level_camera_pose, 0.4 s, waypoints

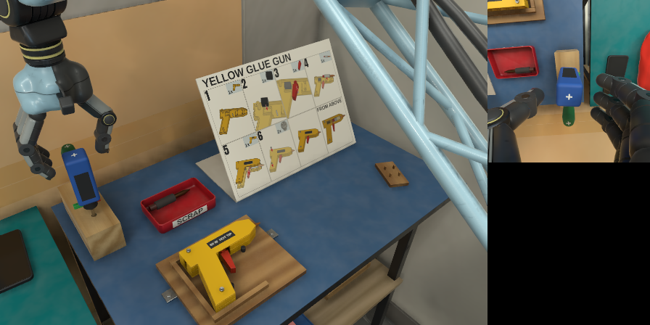R -315 423 597, -2 100 0, -86 -2 -50, 77, tips 0 -50 176, 30 49 178, 0 50 178, -30 49 178. Camera 1407, 0 60 80, 100 1 0
R421606399498600500414498450077t500500500i500500500m500500500r500500500

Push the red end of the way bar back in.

R432592390499600501414500450080t500498501i500501500m500501500r500501500
